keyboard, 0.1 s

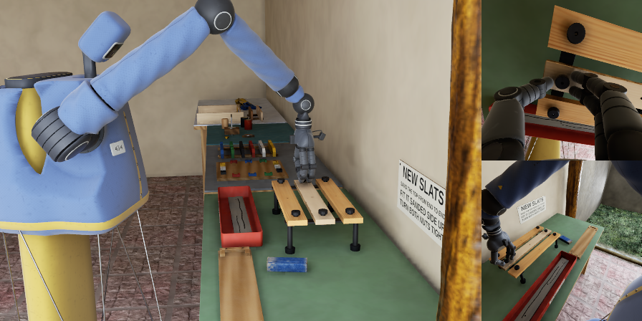R 214 508 1902, -1 100 0, 23 0 -97, 29, tips 0 -27 176, 15 25 178, -15 25 178. Base. Camera 650, -1 23 97, 100 3 0

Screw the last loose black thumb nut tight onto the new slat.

> a1 q9
